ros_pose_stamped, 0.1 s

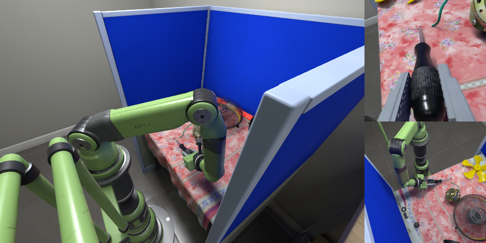R 327 -31 51, 12 84 -52, 99 -14 0, 32. Camera 47 -410 646, 42 63 -65, 83 -56 0
pose: {position: {x: 0.3273, y: -0.0305, z: 0.0505}, orientation: {x: -0.659, y: -0.572, z: -0.369, w: 0.320}}
gripper: {position: 0.0317}

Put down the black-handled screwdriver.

pose: {position: {x: 0.3264, y: -0.0360, z: 0.0263}, orientation: {x: -0.662, y: -0.573, z: -0.365, w: 0.317}}
gripper: {position: 0.0013}
